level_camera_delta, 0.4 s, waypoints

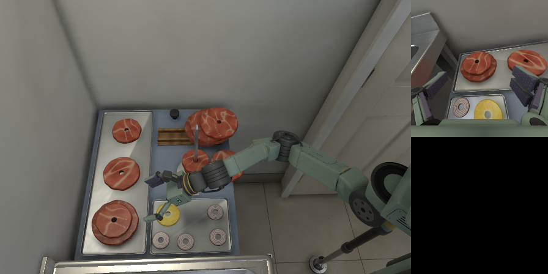R -141 951 375, -84 52 -14, -4 19 98, 120. Base. Camera 1089, 4 84 54, 100 -4 0

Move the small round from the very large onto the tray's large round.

R400559468531484498500 B500500500
